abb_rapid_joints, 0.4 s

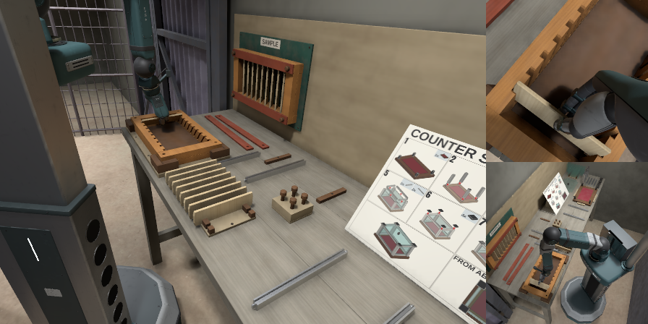R joints 24 59 122 -13 124, 455 -152 54, 65 26 -71, -55 -49 -68, 2, tips 15 38 125, 21 56 125, 4 55 126. Torso joints 870. Base. Camera -636 -565 482, 87 5 -49, 8 -100 3
MoveAbsJ [23.7,58.7,121.9,-12.6,123.6], vmax, fine, tool0;
g_MoveTo 2.1;
Set_thumb [15.1,38.4,124.7];
Set_index [20.6,55.8,125.4];
Set_middle [3.8,55.3,125.8];
Set_torso [869.9];
Set_base [0.0,0.0,0.0];

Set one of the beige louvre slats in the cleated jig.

MoveAbsJ [22.1,61.7,119.3,-13.4,125.3], vmax, fine, tool0;
g_MoveTo 0.0;
Set_thumb [17.8,51.4,119.7];
Set_index [20.5,46.8,121.5];
Set_middle [4.5,49.8,123.1];
Set_base [0.3,0.0,0.0];
